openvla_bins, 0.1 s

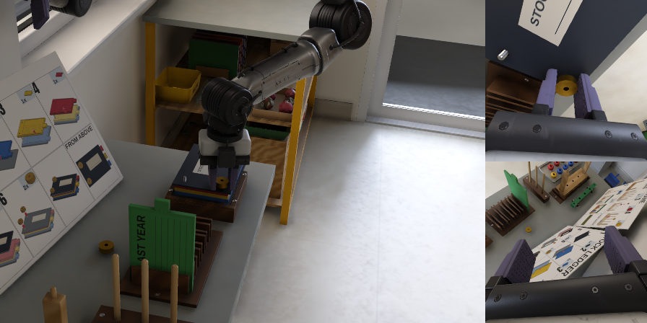R -379 -250 1104, 24 90 -36, -70 -10 -71, 94. L -41 37 1331, -7 86 51, 99 -1 15, 27. Base. Camera 794, 7 -86 -51

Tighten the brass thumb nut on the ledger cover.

128 128 128 128 128 128 255 129 128 128 125 163 150 0 128 128 128
